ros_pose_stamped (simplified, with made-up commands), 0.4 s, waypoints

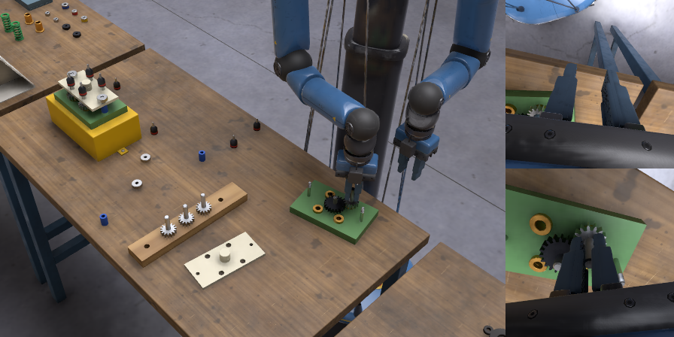R 337 47 65, 0 0 -100, -14 99 0, 11. L 252 170 107, 0 0 -100, 43 90 0, 30. Base. Camera 1497 181 1215, -69 -24 -68, -32 95 0
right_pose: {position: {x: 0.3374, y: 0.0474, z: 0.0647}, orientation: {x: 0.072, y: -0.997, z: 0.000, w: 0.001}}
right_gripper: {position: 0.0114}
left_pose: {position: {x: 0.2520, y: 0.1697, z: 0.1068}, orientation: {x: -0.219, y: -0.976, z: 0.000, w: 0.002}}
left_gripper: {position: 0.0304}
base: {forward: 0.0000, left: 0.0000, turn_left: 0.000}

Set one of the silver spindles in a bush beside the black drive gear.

right_pose: {position: {x: 0.3376, y: 0.0475, z: 0.0674}, orientation: {x: 0.072, y: -0.997, z: 0.000, w: 0.001}}
right_gripper: {position: 0.0217}
left_pose: {position: {x: 0.2522, y: 0.1697, z: 0.1067}, orientation: {x: -0.219, y: -0.976, z: 0.000, w: 0.002}}
base: {forward: 0.0001, left: 0.0001, turn_left: 0.000}
